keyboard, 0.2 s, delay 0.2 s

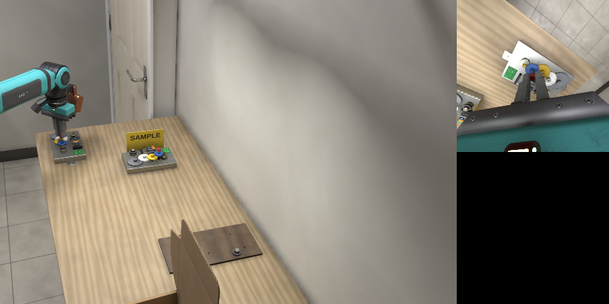R -530 898 1486, 0 100 0, -93 0 36, 12. Base. Camera 988, 4 53 85, 100 -8 0

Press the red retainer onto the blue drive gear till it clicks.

> d1 s1 x12
